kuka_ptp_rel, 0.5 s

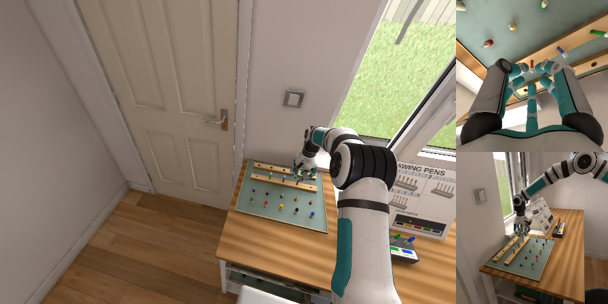R joints -4 53 70 0 57 -5, 727 44 103, 0 0 -100, 99 15 0, 30, tips 0 -23 147, 21 -7 147, 13 19 146, -13 19 146, -22 -7 146. Torso joints 693. Base. Camera 24 211 845, 70 21 -68, 28 -96 0

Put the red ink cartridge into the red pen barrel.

PTP_REL {A1 0.01, A2 1.57, A3 -0.33, A4 -0.01, A5 -1.23, A6 -0.01}
GRIP(20.7)
SET_thumb({thumb_x 0.0, thumb_y 6.1, thumb_z -1.0})
SET_index({index_x -6.1, index_y 2.0, index_z -1.0})
SET_middle({middle_x -3.0, middle_y -4.1, middle_z 0.0})
SET_ring({ring_x 1.6, ring_y -3.9, ring_z -0.2})
SET_little({little_x 5.1, little_y 2.5, little_z 0.0})
